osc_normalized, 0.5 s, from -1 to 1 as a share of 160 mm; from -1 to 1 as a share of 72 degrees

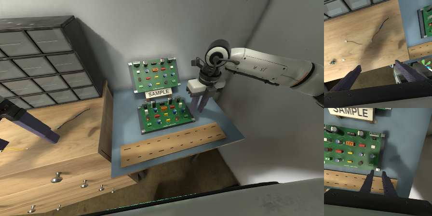R 449 -217 939, 1 0 -100, 13 -99 0, 30. L 330 350 1036, 0 0 -100, 0 -100 0, 128. Base. Head -8 49. Camera 147 -11 1330, 65 -9 -75, -14 -99 0

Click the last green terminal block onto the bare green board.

[-0.212, -0.543, 0.220, 0.001, 0.002, 0.001, 0.53, 0.000, 0.000, 0.000, 0.000, 0.000, 0.000, -1.00, 0.000, 0.000, 0.000, 0.000, 0.000]
